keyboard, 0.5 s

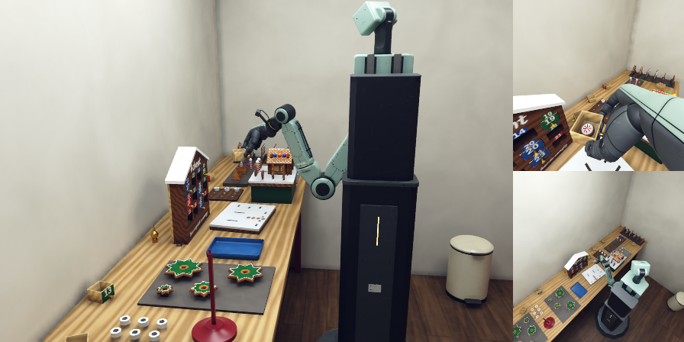R -62 457 1905, -56 82 -13, -23 0 97, 33, tips 19 21 149, 19 92 150, 8 54 76, -13 52 68. Base. Camera 1611, -1 28 96, 100 2 0

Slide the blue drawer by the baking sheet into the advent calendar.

> x15 B -34 0 0.0
